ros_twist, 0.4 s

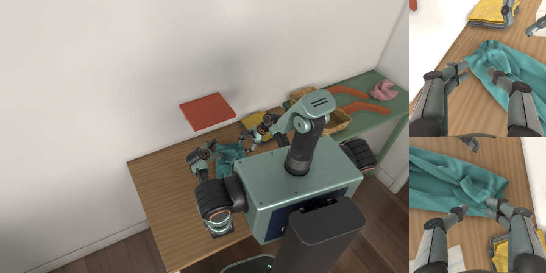R 564 -84 117, 23 47 -85, 97 -2 26, 32, tips 0 -25 146, 12 24 146, -12 24 147. L 586 57 116, 54 -59 -60, -83 -50 -26, 32, tips 0 25 146, 12 -24 147, -12 -24 147. Base. Camera -355 380 1297, 65 -18 -74, -30 -95 -3

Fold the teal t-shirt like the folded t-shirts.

right_twist: {linear: {x: 0.000, y: -0.001, z: 0.000}, angular: {x: 0.00, y: 0.00, z: 0.00}}
right_gripper: {position: 0.032}
right_thumb: {thumb_x: 0.000, thumb_y: 0.000, thumb_z: 0.000}
right_index: {index_x: 0.000, index_y: 0.000, index_z: 0.000}
right_middle: {middle_x: 0.000, middle_y: 0.000, middle_z: 0.000}
left_twist: {linear: {x: 0.000, y: -0.001, z: 0.000}, angular: {x: 0.00, y: 0.00, z: 0.00}}
left_gripper: {position: 0.032}
left_thumb: {thumb_x: 0.000, thumb_y: 0.000, thumb_z: 0.000}
left_index: {index_x: 0.000, index_y: 0.000, index_z: 0.000}
left_middle: {middle_x: 0.000, middle_y: 0.000, middle_z: 0.000}
cmd_vel: {linear: {x: 0.013, y: 0.056}, angular: {z: -0.174}}
